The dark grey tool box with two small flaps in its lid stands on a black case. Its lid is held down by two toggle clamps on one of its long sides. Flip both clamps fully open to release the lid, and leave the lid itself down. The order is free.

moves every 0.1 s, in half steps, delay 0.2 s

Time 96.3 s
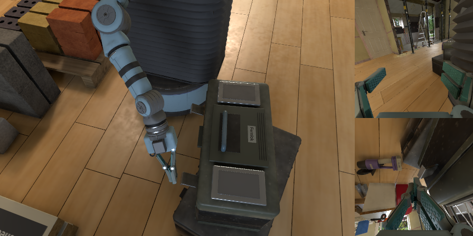C554 R484669323521579442598479506003e446587397 L566652551555507417417517447120e498601598

R450452501504510501540
R459464500504508501540
R469474500504506501540
R483486502502504501540
hold
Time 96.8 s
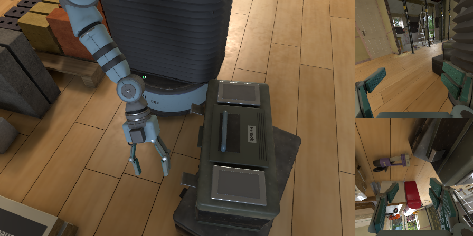C554 R472657322515580442598479496087e440565389 L567652551555507417417517447120e498601598

R500500500500500500500
hold
hold
hold
hold
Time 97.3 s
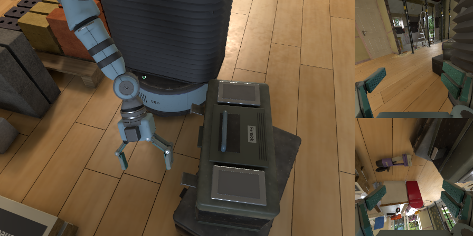C554 R470656322514581443598480495119e440564388 L566652551555507417417517447120e498601598

hold
hold
hold
hold
hold
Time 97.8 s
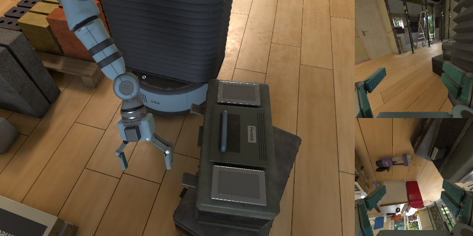C554 R470656323514581443598480495119e440564388 L567652551555507417417517447120e498601598

hold
hold
hold
hold
hold
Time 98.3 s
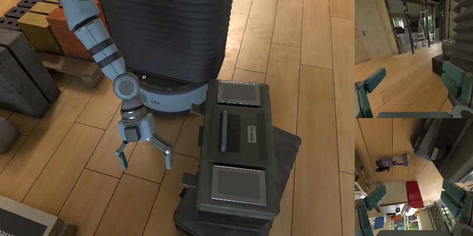C554 R470656323514581443598480495119e440564388 L567652551555507417417517447120e498601598

done
